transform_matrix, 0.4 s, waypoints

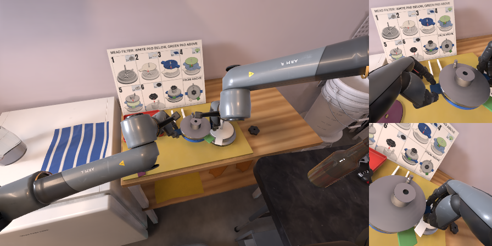R 526 -154 131, -1 1 -100, 99 -13 -1, 12, tips 16 30 123, 25 64 126, 6 54 122, -13 42 57. L 508 -4 131, 6 -50 -86, -96 -26 8, 9, tips 16 -27 123, 25 -59 125, 6 -44 65, -13 -41 57. Base. Head -5 50. Camera 128 -7 627, 64 -6 -77, -9 -100 0
right matrix: 0.133 0.991 -0.007 0.526 0.991 -0.133 0.011 -0.154 0.010 -0.008 -1.000 0.131; gripper: 0.012; thumb: 0.016 0.030 0.123; index: 0.025 0.064 0.126; middle: 0.006 0.054 0.122; ring: -0.013 0.042 0.057
left matrix: 0.261 -0.963 0.063 0.508 -0.825 -0.257 -0.503 -0.004 0.501 0.079 -0.862 0.131; gripper: 0.009; thumb: 0.016 -0.027 0.123; index: 0.025 -0.059 0.125; middle: 0.006 -0.044 0.065; ring: -0.013 -0.041 0.057
base: 0.000 0.000 0.000
head: -0.088 0.873

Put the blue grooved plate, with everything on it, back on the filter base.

right matrix: 0.125 0.992 -0.006 0.560 0.992 -0.125 0.002 -0.238 0.001 -0.007 -1.000 0.139; gripper: 0.000; thumb: 0.018 0.043 0.120; index: 0.024 0.051 0.122; middle: 0.006 0.053 0.122; ring: -0.013 0.043 0.056
left matrix: 0.261 -0.963 0.066 0.539 -0.825 -0.258 -0.503 -0.085 0.501 0.077 -0.862 0.139; gripper: 0.000; thumb: 0.020 -0.059 0.111; index: 0.022 -0.029 0.109; middle: 0.006 -0.045 0.064
base: 0.000 0.000 0.001
head: -0.087 0.871
